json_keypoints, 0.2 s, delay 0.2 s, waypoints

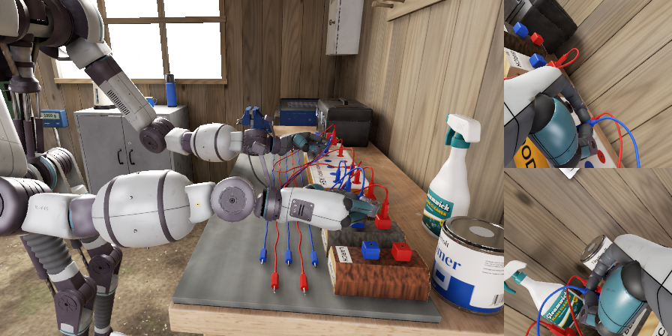R 907 -323 116, 78 60 -18, 61 -79 1, 0, tips 25 48 133, 27 72 137, 9 56 79. L 910 126 96, 87 -47 -17, -47 -88 0, 0, tips 25 -47 133, 27 -71 137, 9 -56 78. Base. Camera 741 -882 377, -9 94 -33, 100 9 0
{"right": {"points": [813.6, -394.8, 137.4, 900.8, -314.7, 115.8, 913.1, -330.4, 116.1], "thumb": [24.5, 47.7, 132.6], "index": [27.3, 71.7, 136.6], "middle": [8.8, 56.3, 78.5]}, "left": {"points": [805.6, 181.9, 115.9, 905.1, 117.1, 96.1, 914.6, 134.7, 96.1], "thumb": [24.9, -47.4, 133.0], "index": [27.4, -71.4, 137.0], "middle": [8.7, -55.6, 77.9]}, "base": [0.0, 0.0, 0.000]}

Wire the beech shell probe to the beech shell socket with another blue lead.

{"right": {"points": [810.4, -397.9, 133.6, 897.7, -318.0, 111.7, 909.9, -333.8, 111.8], "thumb": [26.5, 66.7, 122.6], "index": [31.9, 49.0, 120.9], "middle": [8.8, 56.3, 78.4]}, "left": {"points": [803.7, 183.2, 117.8, 902.9, 119.5, 93.4, 912.4, 137.5, 93.3], "thumb": [28.2, -67.2, 121.2], "index": [32.0, -48.3, 119.9], "middle": [8.6, -56.0, 78.0]}, "base": [-0.2, 0.0, 0.000]}
